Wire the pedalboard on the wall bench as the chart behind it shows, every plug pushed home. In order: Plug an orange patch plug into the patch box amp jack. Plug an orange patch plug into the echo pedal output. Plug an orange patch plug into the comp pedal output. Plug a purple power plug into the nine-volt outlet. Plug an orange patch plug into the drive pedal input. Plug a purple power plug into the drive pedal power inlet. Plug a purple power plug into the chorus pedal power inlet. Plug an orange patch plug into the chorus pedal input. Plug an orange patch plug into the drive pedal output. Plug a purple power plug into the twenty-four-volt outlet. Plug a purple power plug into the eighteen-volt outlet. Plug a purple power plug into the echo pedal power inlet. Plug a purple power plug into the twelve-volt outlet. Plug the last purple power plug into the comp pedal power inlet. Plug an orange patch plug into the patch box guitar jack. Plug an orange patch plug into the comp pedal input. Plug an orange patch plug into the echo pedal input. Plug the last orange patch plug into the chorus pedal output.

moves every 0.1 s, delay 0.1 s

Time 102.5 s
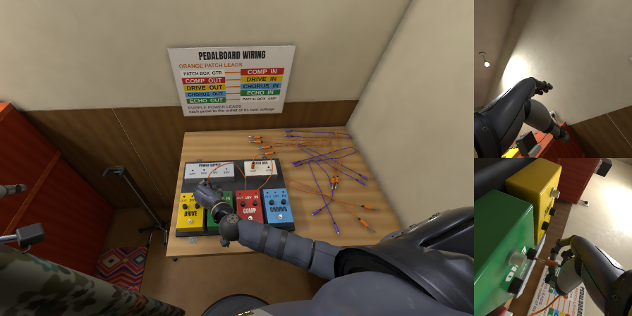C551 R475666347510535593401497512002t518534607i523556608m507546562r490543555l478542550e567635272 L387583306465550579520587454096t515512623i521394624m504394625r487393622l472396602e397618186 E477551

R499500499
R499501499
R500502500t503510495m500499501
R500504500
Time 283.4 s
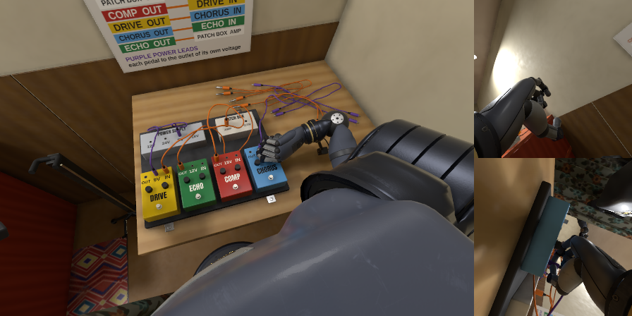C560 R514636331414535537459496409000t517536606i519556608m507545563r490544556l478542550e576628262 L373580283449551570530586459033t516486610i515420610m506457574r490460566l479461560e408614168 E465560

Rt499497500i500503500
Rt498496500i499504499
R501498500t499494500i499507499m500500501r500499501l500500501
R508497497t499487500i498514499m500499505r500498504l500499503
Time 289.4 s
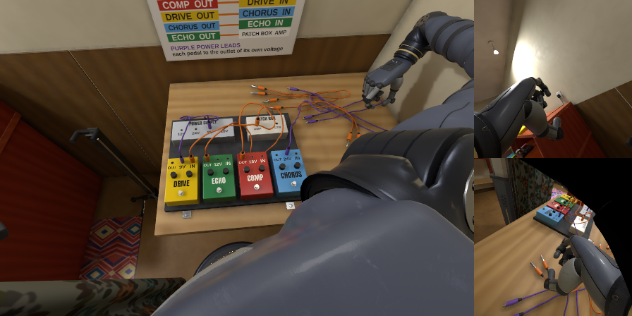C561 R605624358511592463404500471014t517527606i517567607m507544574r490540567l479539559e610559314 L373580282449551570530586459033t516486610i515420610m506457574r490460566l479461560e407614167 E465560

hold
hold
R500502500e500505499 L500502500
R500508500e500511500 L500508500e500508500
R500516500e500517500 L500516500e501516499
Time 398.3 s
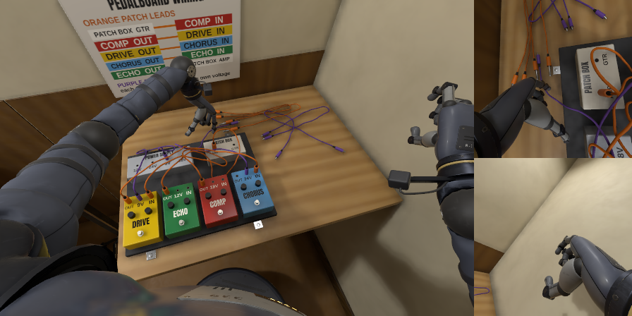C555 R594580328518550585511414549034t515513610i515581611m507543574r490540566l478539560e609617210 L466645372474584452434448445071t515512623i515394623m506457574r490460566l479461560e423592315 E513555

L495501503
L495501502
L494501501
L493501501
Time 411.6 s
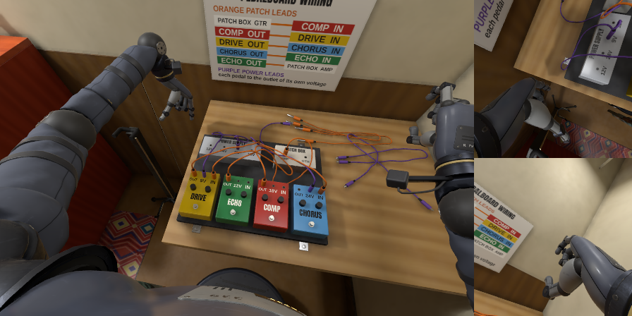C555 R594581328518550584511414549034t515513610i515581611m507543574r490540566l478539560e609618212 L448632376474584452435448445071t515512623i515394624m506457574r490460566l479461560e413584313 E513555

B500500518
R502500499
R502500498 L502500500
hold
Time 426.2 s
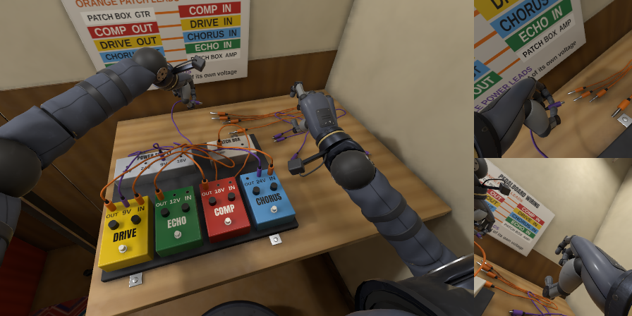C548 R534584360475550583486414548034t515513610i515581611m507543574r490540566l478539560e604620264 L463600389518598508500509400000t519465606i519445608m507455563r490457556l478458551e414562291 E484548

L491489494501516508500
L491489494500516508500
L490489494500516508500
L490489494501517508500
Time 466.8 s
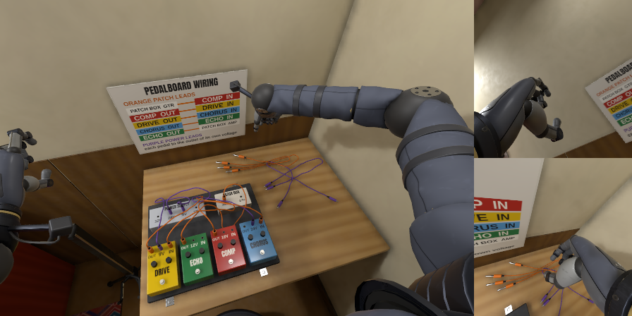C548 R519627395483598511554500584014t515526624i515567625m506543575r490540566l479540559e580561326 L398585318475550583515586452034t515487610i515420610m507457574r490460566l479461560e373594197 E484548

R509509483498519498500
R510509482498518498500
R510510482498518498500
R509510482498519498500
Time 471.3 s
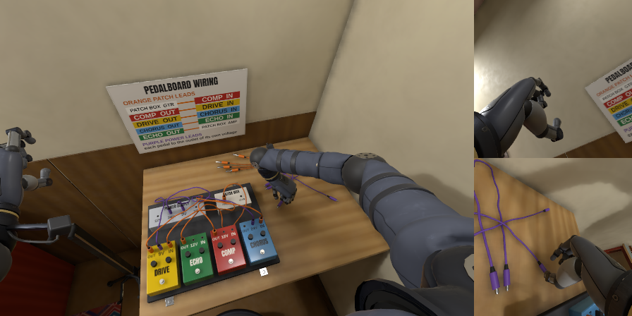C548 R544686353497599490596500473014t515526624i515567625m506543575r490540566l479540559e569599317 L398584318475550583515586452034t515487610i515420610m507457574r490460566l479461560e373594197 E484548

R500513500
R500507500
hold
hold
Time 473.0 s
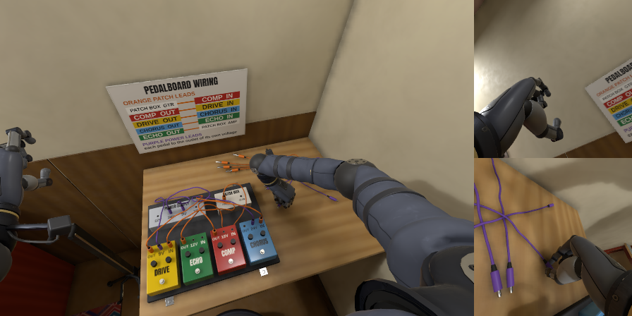C548 R544690353498599490596500473001t515534625i516557626m506543574r490540566l479540559e567601317 L398584318475550583515587452034t515487610i515420610m507457574r490460566l479461560e373594197 E484548

Rt501512496i502488495r500500497
Ri502489496m500500497l501500497
Rm500500497r500500497
Rm500500497r500500497l501501498
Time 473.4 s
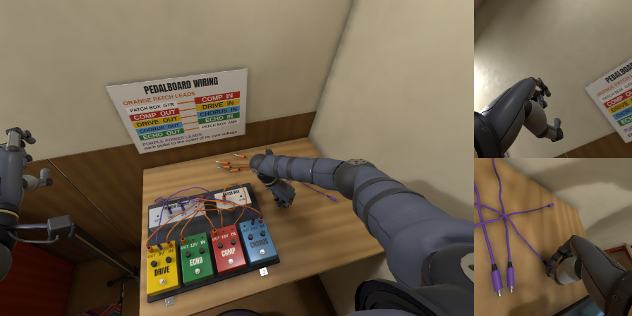C548 R544690353497599490596500473000t515535624i516555625m506544571r490540563l479540557e567601317 L398584318475550583515586452034t515487610i515420610m507457574r490460566l479461560e373594197 E484548

Rm500500497l500500498
Rm500500497r500500497l500500498
hold
R500499500m500500497r500501497l500501498
R500497500
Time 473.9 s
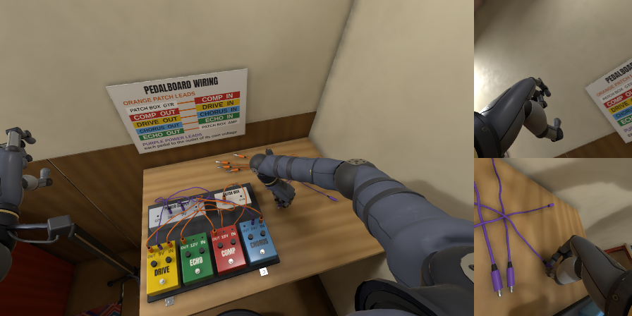C548 R544690353497599490596500473000t515535624i516555625m506544567r490540559l479540554e567601317 L398584318475550583515587452034t515487610i515420610m507457574r490460566l479461560e373594197 E484548

R500493500t502511496m500500497l500501498
R500490500r499501498l500501498
R499488500
R499488500t503509497i501492497m500501499
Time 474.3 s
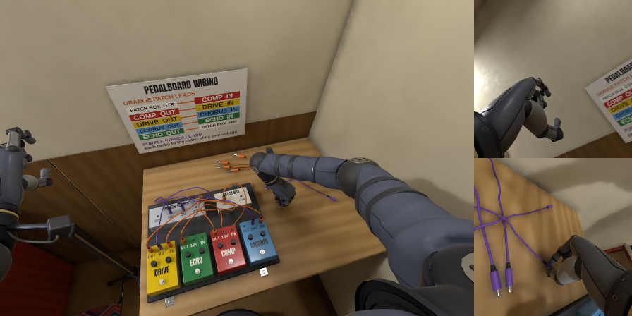C548 R544688353497599490596500473000t515536623i517554625m506544564r490541557l478541552e569600317 L398584318475550583515586452034t515487610i515420610m507457574r490460566l479461560e373594197 E484548

R501490500t501505499i501493498r500502499
Rt499497502i499502502m500500511r500499510l501497508
Rt499499502i500500501m500499511
Rt500501502i500500501
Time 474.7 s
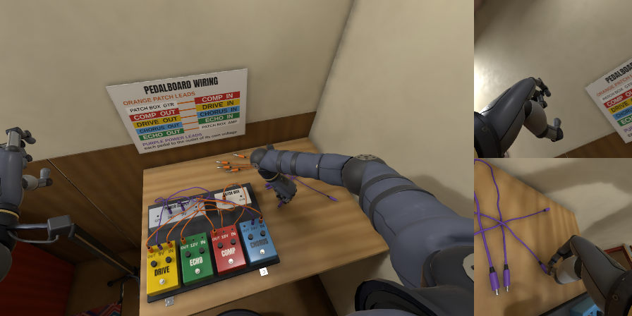C548 R544684353497599490596500473000t515538624i517552625m506544569r490541561l479540555e571598317 L398584318475550583515587452034t515487610i515420610m507457574r490460566l479461560e373594197 E484548

R500500500t500504501r500500502
Rt500500501i500504501r500500501
Rt499487502i498516503
Rt500474502i498536502
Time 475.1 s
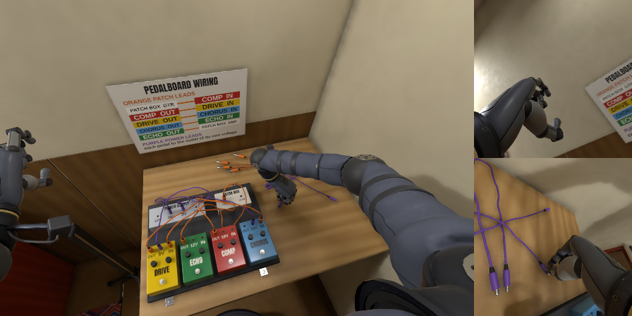C548 R544684353497599490596500473000t515539625i517554626m506544574r490540566l479539559e571598317 L398584318475550583515586452034t515487610i515420610m507457574r490460566l479461560e373594197 E484548

Rt501459499i499545498
Rt501463497
Rt501474496
Rt500486497i500512497
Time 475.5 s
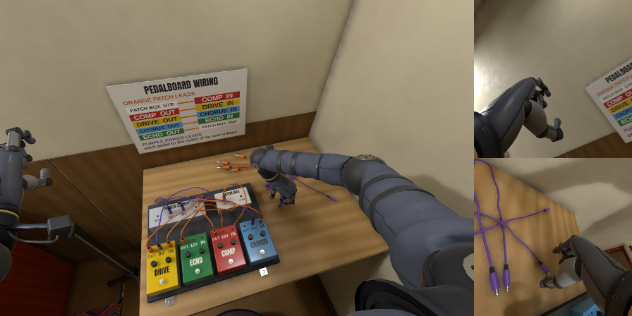C548 R544684353497599490596500473052t515502626i515594627m506544574r490540566l479539559e571598317 L398584318475550583515586452034t515487610i515420610m507457574r490460566l479461560e373594197 E484548

hold
hold
hold
R500500498501503500500t500501501i500498501
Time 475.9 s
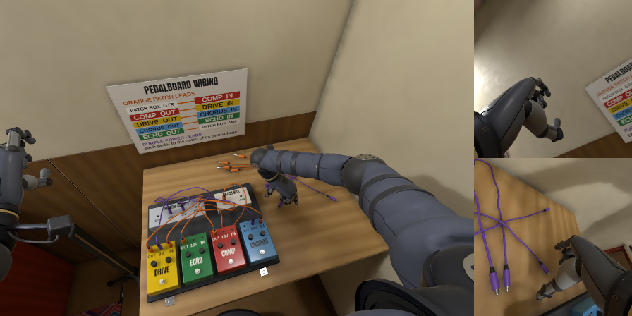C548 R544684353497599490596500473071t515488623i515604624m506544574r490540566l479539559e571598317 L398584318475550583515586452034t515487610i515420610m507457574r490460566l479461560e373594197 E484548

R499500496502505500500t500509501i500490501
R500500496501504500500t500512501i500488501
Rt500514501i500488496
Ri500489490
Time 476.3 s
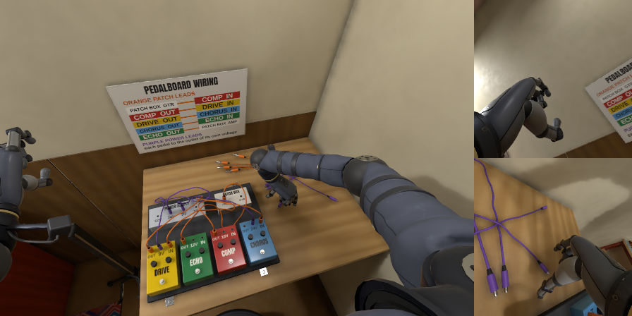C548 R543684352497600492595500468060t515494624i515594626m506544574r490540566l479539559e571599317 L398584318475550583515586452034t515487610i515420610m507457574r490460566l479461560e373594197 E484548

Ri501487483
Rt500501497i501489486
Rt500505494i501490492
Rt501511486i501491498
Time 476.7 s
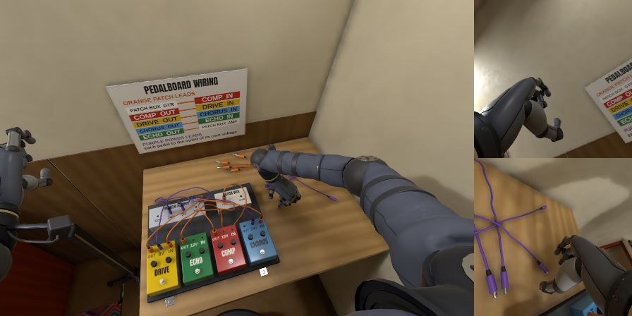C548 R544684352497600492595500468041t515504624i516576609m506544574r490540566l479539559e572599317 L398584318475550583515586452034t515487610i515420610m507457574r490460566l479461560e373594197 E484548

Rt500511484i501492500
Rt500509487
Rt500508494i500495500
Rt501510498i500497500
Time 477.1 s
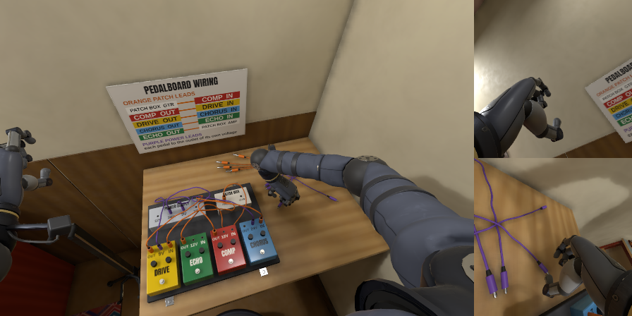C548 R544684352497600492595500468024t516517608i517568608m506544574r490540566l479539559e572599317 L398584318475550583515586452034t515487610i515420610m507457574r490460566l479461560e373594197 E484548

Rt500504500i500498499
Rt501506498i502492496m500500498r500500498l500501499
Rt501502500i500499500m500500501r501500500l500500501
Rt501503500i500501501m500500501r500500501l500500501
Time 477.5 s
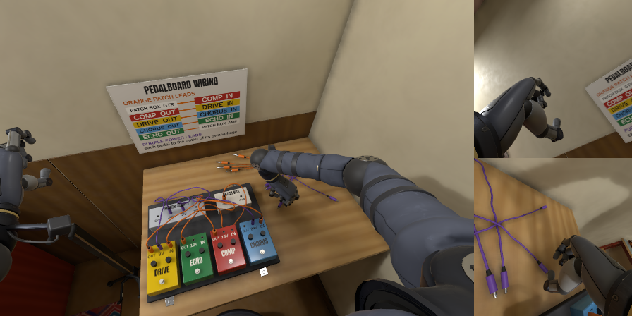C548 R544684352497600492595500468014t516525606i518564607m506544574r490540566l479539559e572599317 L398584318475550583515586452034t515487610i515420610m507457574r490460566l479461560e373594197 E484548

Rt500501500i499501501m500500501r500500501l500500501
Rt500502500i499502500
Ri500501500
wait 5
R500510498500506499500
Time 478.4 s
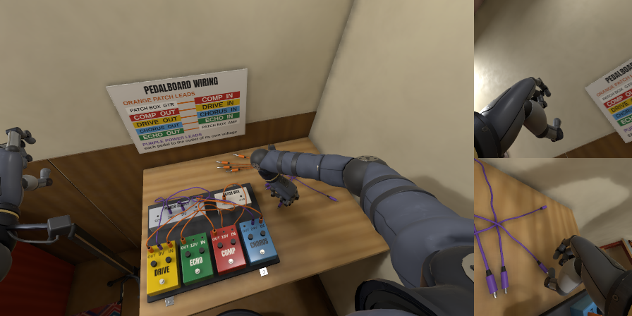C548 R544684352497600492595500468010t517529606i518565607m506544574r490540566l478539560e572599317 L398584318475550583515586452034t515487610i515420610m507457574r490460566l479461560e373594197 E484548

R500521497500512499500
R499526498500509500500
R499524500
R500514500
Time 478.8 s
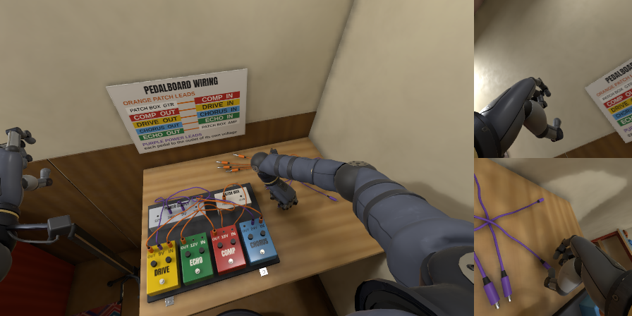C548 R544693351497600492590499457010t517529606i518565607m506544574r490540566l478539560e565604315 L398584318475550583515586452034t515487610i515420610m507457574r490460566l479461560e373594197 E484548

R501505499
hold
hold
hold
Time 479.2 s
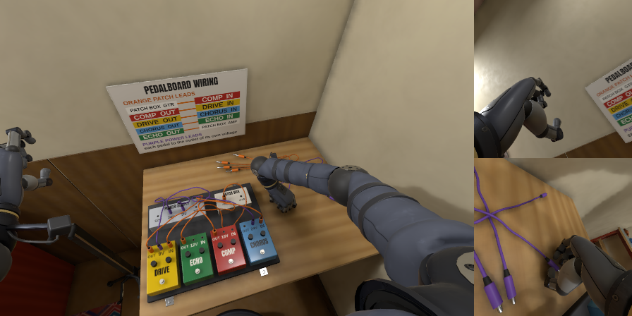C548 R544695351497600492590500457010t517529606i518565607m506544574r490540566l478539560e564605315 L398584318475550583515587452034t515487610i515420610m507457574r490460566l479461560e373594197 E484548

R499501501
hold
R499501500
hold
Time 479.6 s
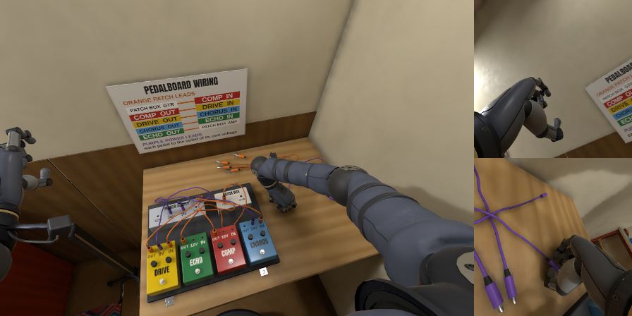C548 R543695352497600492591500457011t517529606i518565607m506544574r490540566l478539560e564605315 L398584318475550583515587452034t515487610i515420610m507457574r490460566l479461560e373594197 E484548

hold
Rt500505500i500496501
hold
Ri500496501
R500501500t500502500i500496500
Ri500495500
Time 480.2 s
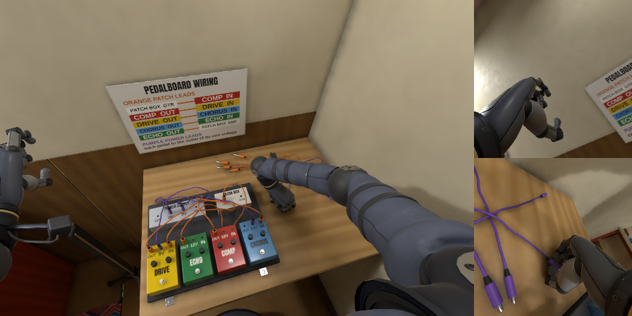C548 R543695352497600492591500457004t517533606i518561608m506543574r490540566l478539560e564605315 L398584318475550583515587452034t515487610i515420610m507457574r490460566l479461560e373594197 E484548

Rt500501500
Rt500502500i500496501
Rt500500499i500499500
Rt501502498i501498498m500500498r500500498l500500498
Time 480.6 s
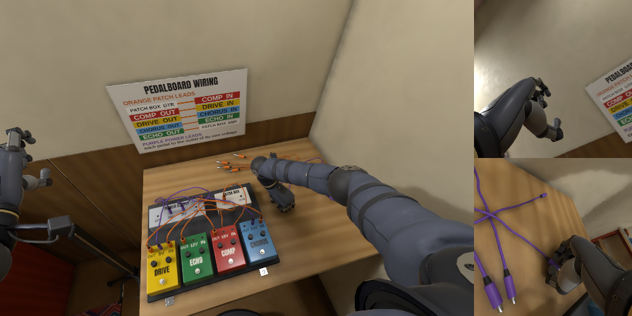C548 R544695352497600492590500457001t517534607i518558608m506543574r490540566l478539560e564605315 L398584318475550583515587452034t515487610i515420610m507457574r490460566l479461560e373594198 E484548

Rt501503498i501497498m500500497r500500497l501500497
Rm500500497r500500497
Rt500504499i500497500m500500497r500500497l501501497
Rm500500497r500500497
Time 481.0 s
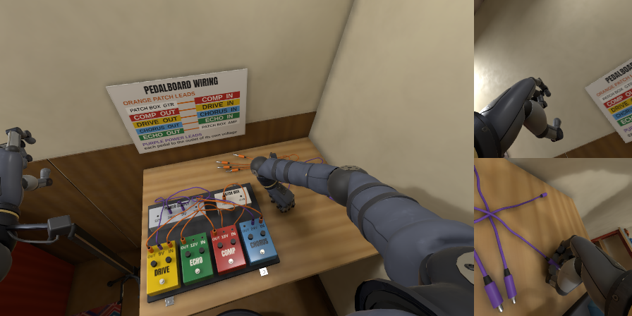C548 R543695351497600492591500457001t518535606i519557607m506543571r490540564l479539557e564605315 L398584318475550583515586452034t515487610i515420610m507457574r490460566l479461560e373594197 E484548

Ri500496499m500500497r500500497l501500498
Rm500500497r500500497l500500498
R500499500t501507497i501494497m500500497l500500498
R500496500t502510495i502491496m500500497r500501497l500500498
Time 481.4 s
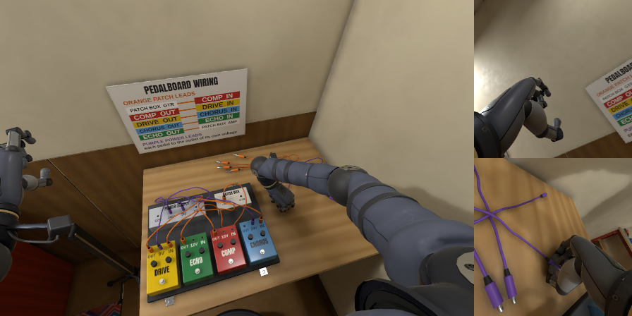C548 R543695352497600492591500458000t517535606i519556607m506544567r490540560l479540554e564605315 L398584318475550583515587452034t515487610i515420610m507457574r490460566l479461560e373594197 E484548

R501492500i502491495m500500497l500501498
R501489500t501510495i502490495
R501488500m500501498r499501498
R500488500t501510495l500501499
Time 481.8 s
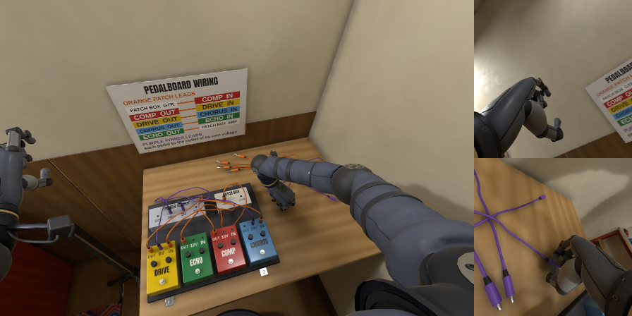C548 R544692351497600492591500458000t518536606i520556607m507544564r490541558l479541552e566603315 L398584318475550583515586452034t515487610i515420610m507457574r490460566l479461560e373594197 E484548

R500491500m500501499r500501499
hold
hold
hold
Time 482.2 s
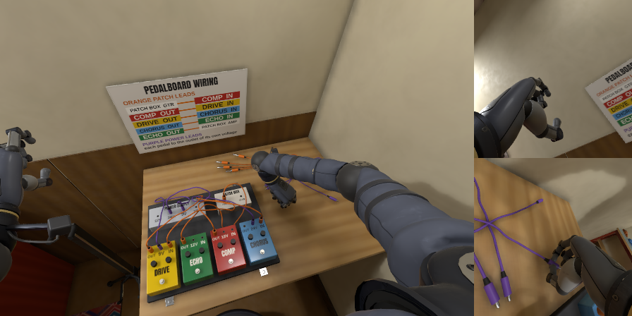C548 R544689352497600492590500457000t517536606i520556608m506545563r490542556l478542551e568602316 L398584318475550583515586452034t515487610i515420610m507457574r490460566l479461560e373594197 E484548

R505499499500495501500
R511499499500490501500
R517499499500486500500e518492500
R520498499500483500500
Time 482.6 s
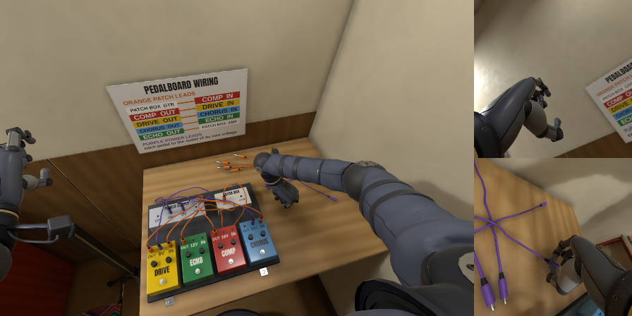C548 R548688351497600492595500470000t517536606i520556608m506545563r490542556l478542551e573600316 L398584318475550583515586452034t515487610i515420610m507457574r490460566l479461560e373594197 E484548

R521498499500482500500
R520498498500482500500
R520498498500482500500
R521498499500482500500
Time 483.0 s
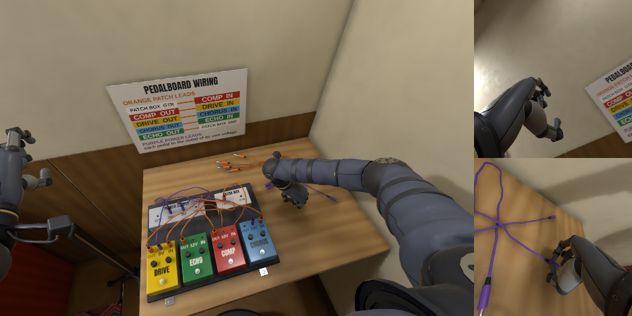C548 R556687351499600491600501494000t517536606i520556608m506545563r490542556l478542551e581597314 L398584318475550583515587452034t515487610i515420610m507457574r490460566l479461560e373594197 E484548

R521498499500482500500
R520498499501482500500
R520499501501482500500t503510496i501490494r499501499
R520499505500482500500e518487495
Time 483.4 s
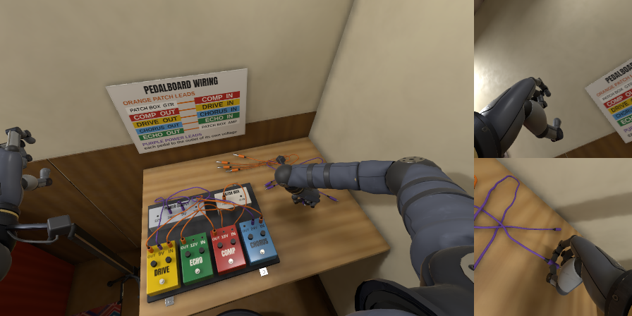C548 R565687350501600492598501521000t517536606i520556608m506545563r490542556l478542551e591593311 L398584318475550583515587452034t515487610i515420610m507457574r490460566l479461560e373594197 E484548

R520499510500481500500
R520499513500481500500i496490492
R520500513500482500500
R521500514501482500500
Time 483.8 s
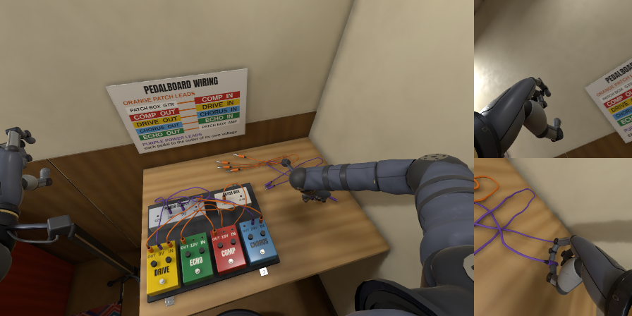C548 R575686356504600492586501551000t517537606i524555608m506545563r490543556l478542551e600588308 L398584318475550583515586452034t515487610i515420610m507457574r490460566l479461560e373594197 E484548

R521500514501482500500
R520500515501482500500t504510495
R520500515500482500500
R520500514500482500500
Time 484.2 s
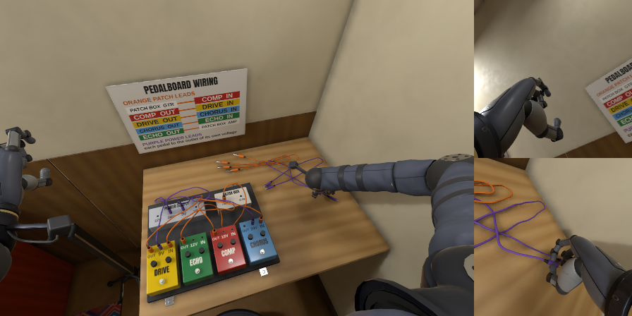C548 R584687362506600493569501573000t518537606i523555608m506545563r490543556l478542551e606584305 L398584318475550583515587452034t515487610i515420610m507457574r490460566l479461560e373594197 E484548

R518500515501482500500e509491495
R516500516501482500500e506492497
R514501518501482500500e504495498
R511502519500482500500
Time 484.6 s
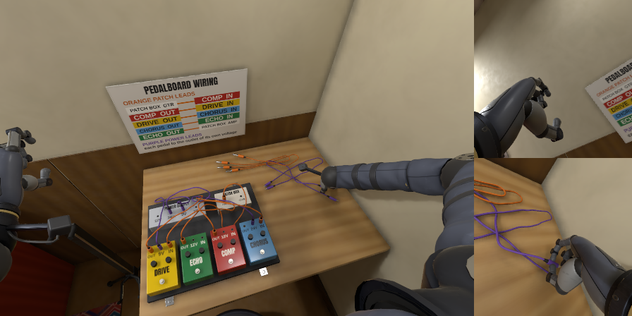C548 R590687368508600496549500587000t518537606i523555608m506545563r490543556l478542551e608582304 L398584318475550583515587452034t515487610i515420610m507457574r490460566l479461560e373594197 E484548

R510502519500482500500t504510495i498489492
R510502519501482501500
R511503519501481501500
R511503519500481500500i500490493
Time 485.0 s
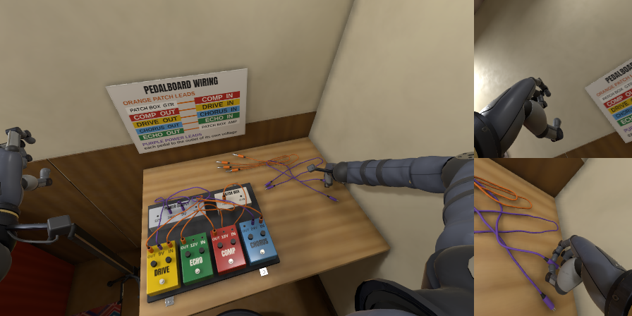C548 R595688378508600498519500598000t520536606i520556607m506545563r490543556l478542551e608581304 L398584318475550583515586452034t515487610i515420610m507457574r490460566l479461560e373594197 E484548

R510506518500483500500
R509509517501484500500t502510495i502491494
R505513511501490500500
R502515505
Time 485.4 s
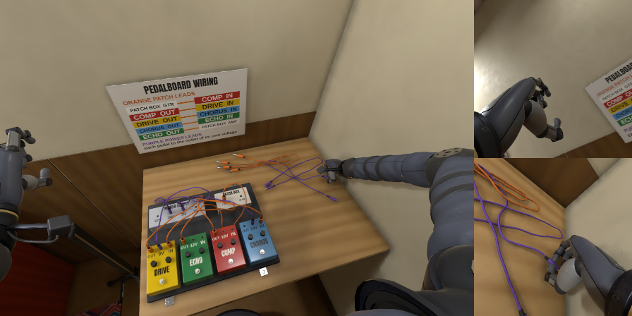C548 R599691385509600500498500600000t521536606i519556607m507545563r490543556l478542551e603583308 L398584318475550583515586452034t515487610i515420610m507457574r490460566l479461560e373594197 E484548

R500510501500499500500
R500503500
hold
hold
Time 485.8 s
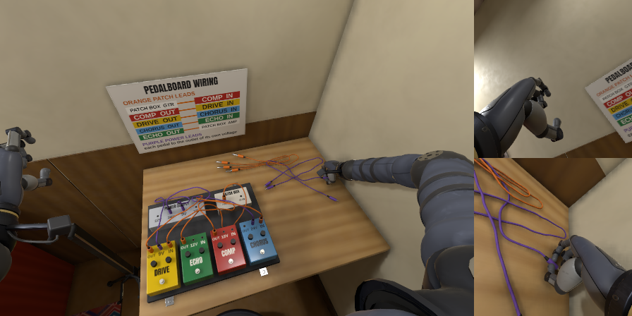C548 R599695385508600500496500600000t521536606i520556607m507545563r490543556l478542551e599587309 L398584318475550583515587452034t515487610i515420610m507457574r490460566l479461560e373594197 E484548

Rt500507497i500492495
Rt500503499i500497499
Rt500499500i500501500
Rt501498500i501502500
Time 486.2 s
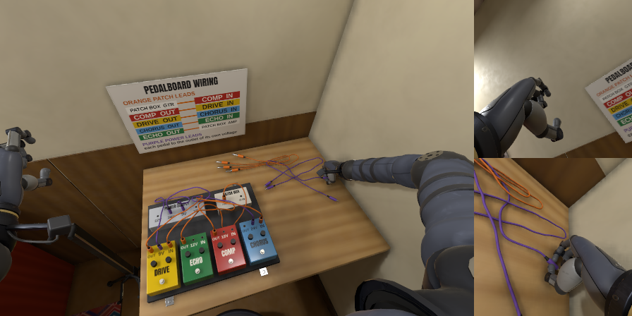C548 R599695385508600500496500600000t520535606i520556608m507545563r490543556l478542551e600586309 L398584318475550583515587452034t515487610i515420610m507457574r490460566l479461560e373594197 E484548

Rt501496501i501503500
Rt501496501i501504500
Rt498492500i498509500m500499505r500498504l501498502
Rt497492500m500498507r500499504l501498505
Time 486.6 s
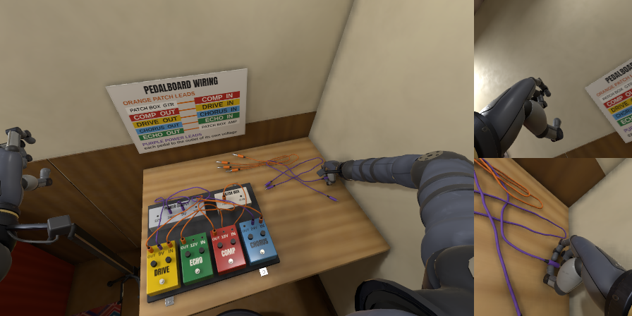C548 R599695385508600500496500600008t521531607i520562608m507544564r490542556l478541551e599586309 L398584318475550583515586452034t515487610i515420610m507457574r490460566l479461560e373594197 E484548

Rt496493499i498505500m500498508r500498507l500499504
Rt498499500i499501500m500500506l500499503
Rt499502500i499500500m500501504r500500504
Rm500501503r500500502l500500502
